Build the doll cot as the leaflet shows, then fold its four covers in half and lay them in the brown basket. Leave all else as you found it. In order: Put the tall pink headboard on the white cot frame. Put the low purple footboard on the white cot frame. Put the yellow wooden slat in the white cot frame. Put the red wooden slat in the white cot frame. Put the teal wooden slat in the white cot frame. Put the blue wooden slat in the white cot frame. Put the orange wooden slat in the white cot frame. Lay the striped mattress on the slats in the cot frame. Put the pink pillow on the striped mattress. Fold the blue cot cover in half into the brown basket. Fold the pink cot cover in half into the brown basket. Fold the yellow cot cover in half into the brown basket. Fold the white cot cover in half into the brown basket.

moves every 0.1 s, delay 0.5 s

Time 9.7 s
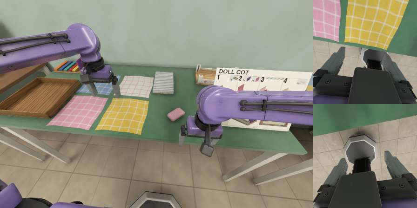C547 R538607296500600500599500490094e607528255 L448587342500600500599500490094e398531275 E506546

hold
Le496507504
Le490518509
L500500500e485527513
Le485532515
Le487532515
Le490532514
Le492531514
Le494530513
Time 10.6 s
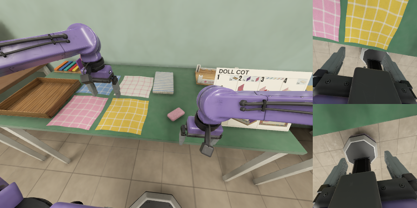C547 R538607296500600500599500490094e607528255 L448587342500600500599500489094e396534276 E506546

Le496529513
Le498528513
Le499528512
R511498496 L493501494e494522503
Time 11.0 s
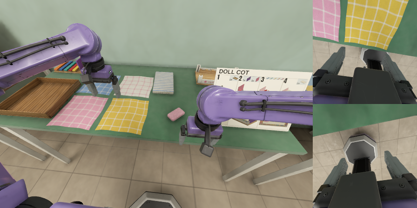C547 R538607296500600500599500490094e607528255 L448587342500600500599500489094e392544281 E506546

R527496491 L482501485e485517490
R541494486e538524469 L473501477
R548493483e546538467 L469500472
R550494482e547551467 L468501471
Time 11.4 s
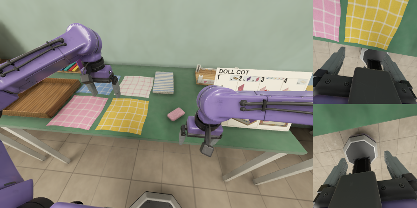C547 R538607296500600500599500490094e608528255 L448587342500600500599500489094e390554285 E506546

R550494483e543558467 L467502472
R550494484e536561466 L466502472
R550493483e529564466 L467502471
R550494483e521565468 L467502471
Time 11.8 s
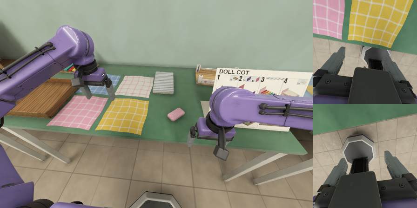C547 R548605293500600500599500490094e614531249 L442588337500600500599500490094e386561283 E506546

R550494483 L467502471
R551494484 L467502472
R551493484 L467502472
R545494486e499539474 L471502475
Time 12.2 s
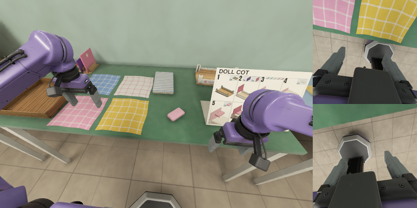C547 R564603287499600500599501490094e630550236 L430588327500600501599500490094e378565272 E506546

R536496489e498525477 L477501480
R529497491e497512481 L482501484
R525497492e497506482 L484502487
R527496492e497501478 L482502485
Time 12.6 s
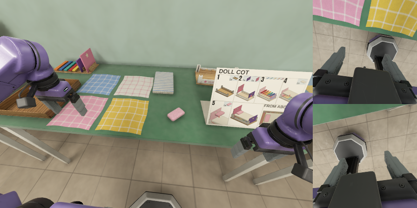C547 R581601281499600500599501490094e636573225 L419588318500600501599500490094e372570260 E506546

R535495489e495497470 L477502480
R543494485e492493462 L471501475
R549493483e490491460 L468501472
R550492482e489490463 L467501472e502497455
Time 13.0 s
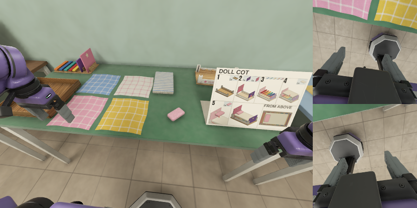C547 R594599277499600501599501490094e635585216 L411589311500600500599500490094e369574251 E506546

R551493483e489490468 L467501473e504494454
R544494485e490492475 L471501476e506494460
R529496490 L481501484
hold
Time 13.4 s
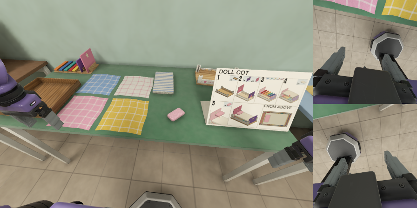C547 R604598273499600500599501490094e633585206 L404590305500600500599500489094e368577241 E506546

hold
hold
hold
hold
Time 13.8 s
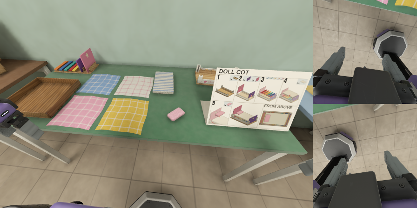C547 R621595268499600500599501490094e629582195 L393590296500600500599500489094e369575226 E506546

R500500500 E513499
E538496
E572492
E604488
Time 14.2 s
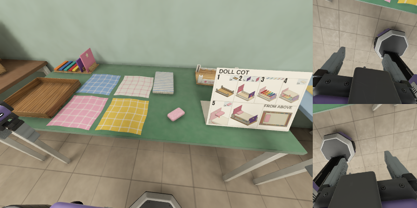C547 R624595266500600500599500490094e629581193 L390590294500600500599500489094e370575223 E506546

E627486
E637485
E633485
E615487
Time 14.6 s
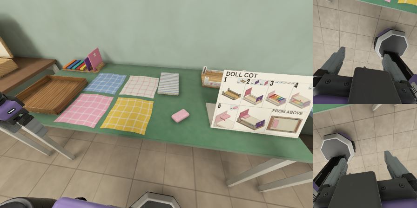C546 R627595256500600500598500481094e625581183 L396590303500600500598500481094e370575234 E510546

E585491
E550495
hold
hold
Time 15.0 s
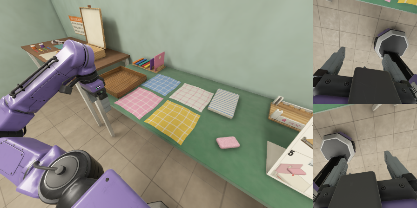C543 R627596198500600500580500440094e594583133 L440591341500600500580500440094e386576291 E536543

hold
hold
hold
hold
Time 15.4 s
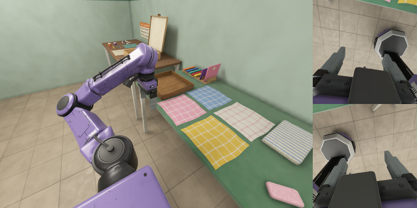C541 R603597148500600500548500412094e546584102 L494593356500600500548500412094e424577333 E561540

R500499500 L500499500
R500495500e500494500 L500494500e500494500
R500487500e500486500 L500487500e500487500
R500478500e500478500 L500478500e500479500
R500470500e501471500 L500470500e500472500
R500470500e500471500 L500470500e500471500
R500471500e500472500 L500471499e500472500
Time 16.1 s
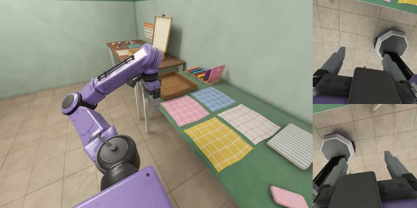C540 R602597146500600500546500411094e544584102 L496593356500600500546500411094e426578334 E562540

R500472500e500472500 L500472500e500472500
R500471500e500471500 L500471500e500471500
R500471500e500471500 L500471500e500471500
R500473500e500473500 L500473500e500473500
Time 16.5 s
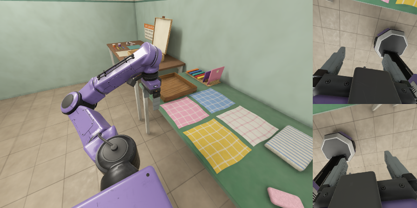C540 R602596146500600500546500411094e544583102 L496591356500600500546500411094e426577334 E562540

R500478500e499478500 L500478500e499477500
R500487500e499486500 L500487500e500485500
hold
hold
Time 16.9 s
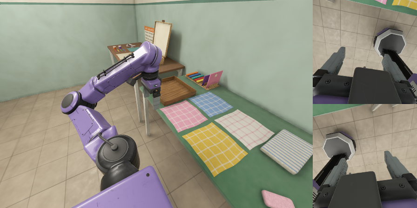C540 R602596146500600500546500411094e544582102 L496591356500600500546500411094e426576334 E562540

R500499500 L500499500
hold
hold
hold
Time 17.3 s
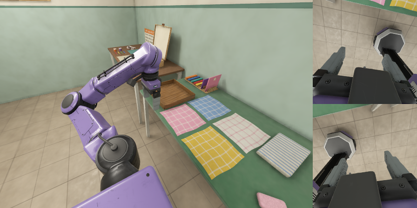C540 R602597146500600500546500411094e544583102 L496592356500600500546500411094e426577334 E562540

B500500501
B500500507
B500500518
B500500530
R500500501 L499500501 B500500540
B500500549
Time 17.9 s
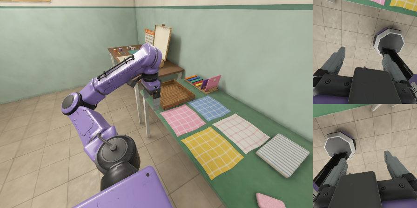C540 R602598146500600500546500411094e544584102 L496593356500600500546500411094e426578334 E562540

L499500500 B500500558
R500499501 L499500500 B500500566
R500499501 B500500571
L499500500 B500500576
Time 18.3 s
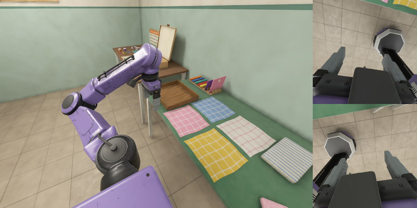C540 R602598146500600500546500411094e544584102 L496592356500600500546500411094e426578334 E562540

L499500500 B500500579
B500500580
R500500500 B500500579
B500500578
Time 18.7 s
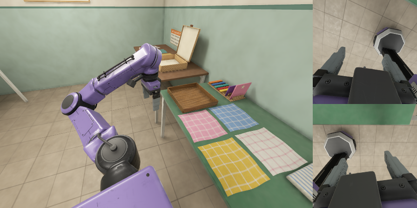C540 R602598146500600500546500411094e544584102 L496593356500600500546500411094e425578334 E562540

B500500575
B500500569
B500500562
B500500554
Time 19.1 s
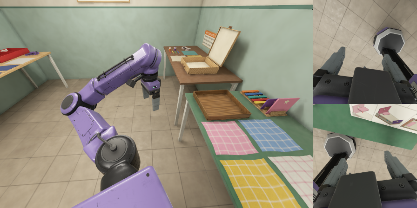C540 R602597146500600500546500411094e548583103 L496593356500600500546500411094e422578331 E562540

B500500546
R500500499 L501499500 B500500536
B500500525
L501500500 B500500514
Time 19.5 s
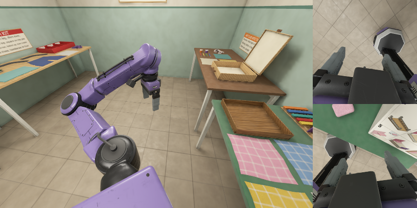C540 R602597146500600500546500411094e544583102 L496593356500600500546500411094e425578333 E562540

R499500498 L502500499 B501500505
B506500504
R500500499 L501500500 B513500507
B520500513
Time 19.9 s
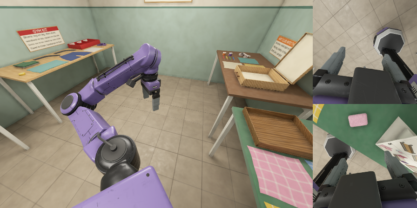C540 R602597146500600500546500411094e544583102 L496593356500600500546500411094e425578333 E562540

B527500518
B534501523
R501500502 B540501527
B546501529
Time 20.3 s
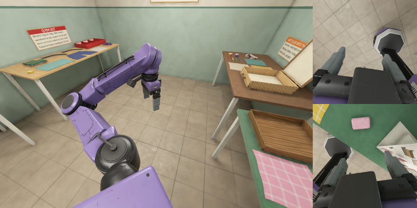C540 R602597146500600500546500411094e544584102 L496592356500600500546500411094e426578334 E562540

B552501532
L501500501 B557502537
B561502541
R501500501 B564503542
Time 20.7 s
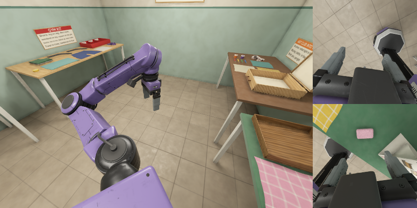C540 R602597146500600500546500411094e544584102 L496592356500600500546500411094e426578334 E562540

L499501501 B568503543
B570503545
B572503545
B573503547
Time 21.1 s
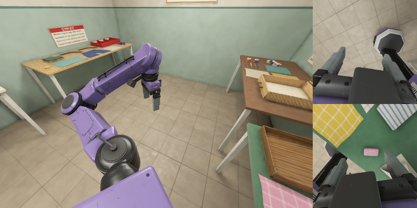C540 R602597146500600500546500411094e549584104 L496592356500600500546500411094e427578335 E562540

B574503547
B573503547
B572503547
B570503545
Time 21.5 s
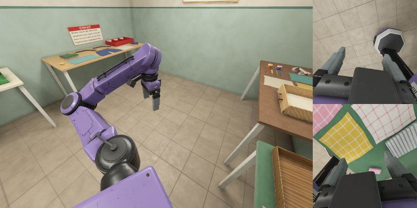C540 R602597146500600500546500411094e544583102 L496592356500600500546500411094e426578334 E562540

B567503543
B564503541
B561503539
B556502535
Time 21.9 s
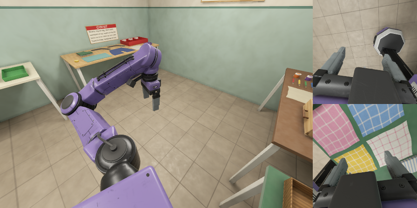C540 R602598146500600500546500411094e544583102 L496592356500600500546500411094e425578334 E562540

B550502531
B545502528
L499499499 B539502525
B533501519
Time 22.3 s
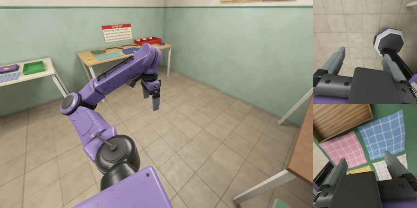C540 R602598146500600500546500411094e549583104 L496593356500600500546500411094e426578334 E562540

B526501514
R498500498 B519501511
B512501508
hold
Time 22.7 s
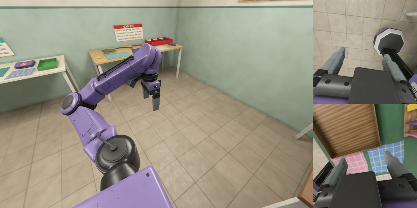C540 R602598146500600500546500411094e544583101 L496593356500600500546500411094e425578333 E562540

hold
hold
hold
R501500501
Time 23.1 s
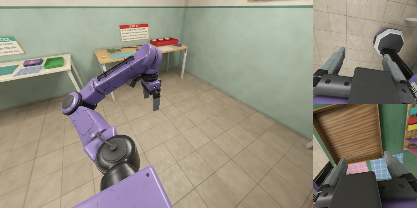C540 R602598146500600500546500411094e543583101 L496593356500600500546500411094e425577333 E562540

hold
hold
hold
hold
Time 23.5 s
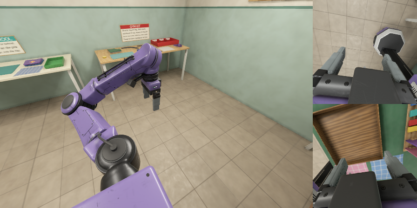C540 R602598146500600500546500411094e544584102 L496592356500600500546500411094e426577334 E562540

hold
hold
B500500500 E495500
E480501
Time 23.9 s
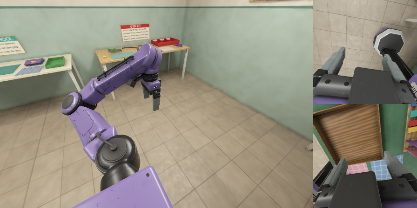C540 R602598146500600500546500411094e544584101 L496592356500600500546500411094e426577334 E562540

E458501
E432502
E406503
E382505
E361506
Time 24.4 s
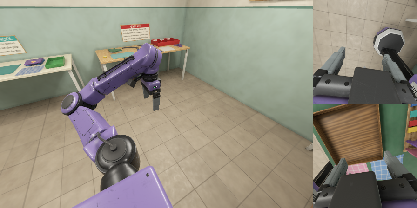C540 R603598146500600500547500412094e544584102 L496592356500600500547500411094e425577333 E562540

E344506
E332506
E325506
E322507
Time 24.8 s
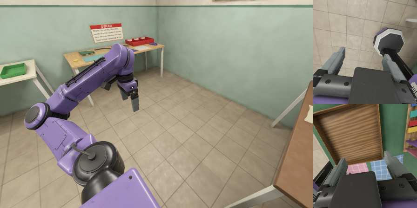C541 R619597173500600500567500425094e573583116 L465592350500600500566500425094e402577312 E548540

E325507
E333507
E346506
E363505
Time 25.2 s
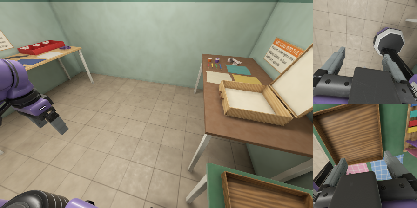C542 R629597241500600500596500470094e620583169 L406592314500600500595500470094e372577248 E517542

E384504
E409503
E436502
E463501
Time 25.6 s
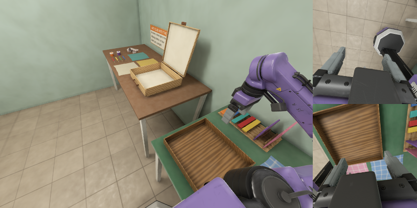C544 R584596325500600500590500544094e627582266 L372591224500600500590500544094e392576153 E473543

hold
hold
hold
hold
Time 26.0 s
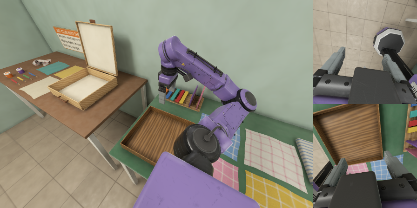C545 R516596354500600500550500586094e584582329 L395591153500600500550500586094e451576105 E440545

hold
hold
R506502508500507500460
R512504516500514500460e509498492
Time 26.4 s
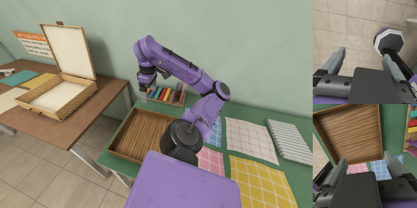C545 R493596355500600500535500594094e565582341 L409590136500600500535500594094e473575098 E430545

R516506523500520500461e513498489
R518506524500521500500e513495488
R518506524500521500500e510495490
R517505524500521500500e509494491
R517505525500521500500e509493491
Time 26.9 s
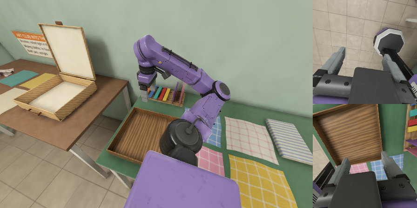C545 R494596356500600500538500592064e566582341 L409591135500600500535500594094e473575098 E430545

R517505525501521500500e509492491
R518506524501521500500e508492491
R518506524501521500500e507492492
R517506524500521500500e505493494
